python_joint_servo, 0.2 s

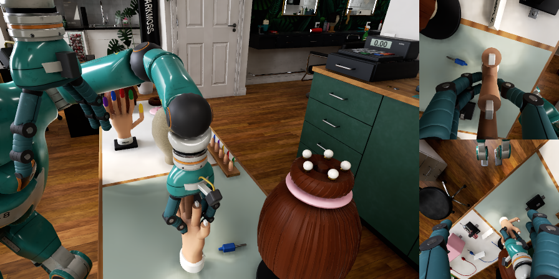R joints 156 55 -84 92 128 -102 -17, 436 -56 341, 0 0 -100, 0 100 0, 126, tips 0 -75 146, 12 74 147, -12 74 147. L joints 136 39 -98 68 -66 83 -75, 600 34 136, 0 -1 -100, -63 -78 0, 17, tips 0 17 145, 12 -17 146, -12 -15 146. Torso joints 348. Camera 749 -319 533, -27 84 -47, 95 32 2
right.servo_j([2.716, 0.962, -1.468, 1.602, 2.229, -1.772, -0.295])
right.gripper.move(0.126)
right.move_thumb(0.000, -0.075, 0.146)
right.move_index(0.012, 0.074, 0.147)
right.move_middle(-0.012, 0.074, 0.147)
left.servo_j([2.377, 0.689, -1.707, 1.186, -1.144, 1.443, -1.314])
left.gripper.move(0.017)
left.move_thumb(0.000, 0.017, 0.145)
left.move_index(0.012, -0.017, 0.146)
left.move_middle(-0.012, -0.015, 0.146)
torso.move(0.348)

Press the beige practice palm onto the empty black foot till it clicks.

left.servo_j([2.421, 0.735, -1.683, 1.205, -1.127, 1.503, -1.331])
left.gripper.move(0.002)
left.move_thumb(0.000, -0.009, 0.132)
left.move_index(0.012, 0.004, 0.137)
left.move_middle(-0.012, 0.005, 0.138)
